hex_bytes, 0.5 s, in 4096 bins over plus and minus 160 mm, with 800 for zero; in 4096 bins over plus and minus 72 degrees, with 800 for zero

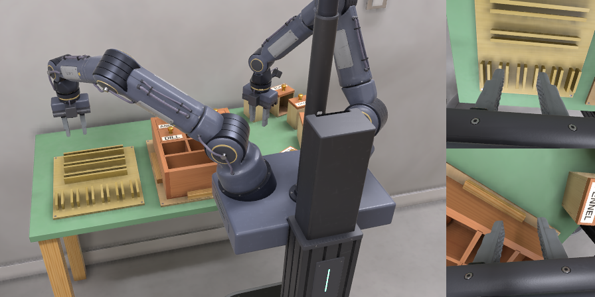R 121 971 1482, 0 100 0, 79 0 -61, 40. L -465 942 1372, 1 100 0, 97 0 24, 40. Base. Camera 1147, 0 59 81, 100 0 0

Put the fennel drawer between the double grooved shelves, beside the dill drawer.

7E4D5B829803800B29A3D800800800800800800A3D800800800
